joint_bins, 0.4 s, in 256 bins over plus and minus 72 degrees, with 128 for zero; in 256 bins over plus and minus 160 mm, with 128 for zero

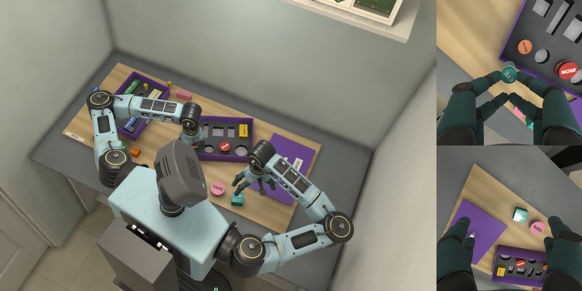R joints 79 42 -73 127 -91 103 130, 353 -109 199, 0 0 -100, -69 72 0, 112, tips 19 -66 131, 19 66 131, -19 66 131, -19 -66 131. L joints 73 57 -79 125 -100 93 35, 383 179 131, 0 0 -100, 85 -53 0, 18, tips 18 17 131, 19 -18 131, -19 -8 128, -19 6 127. Torso joints 700. Base. Camera -282 -330 1555, 44 26 -86, 56 -83 3

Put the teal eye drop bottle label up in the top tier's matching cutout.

128 128 128 128 128 128 128 255 128 128 128 128 128 128 128 128 128 128 128 128 128 128 128 128 128 128 128 9 128 131 129 128 124 129 128 125 129 128 131 129 128 141 118 143
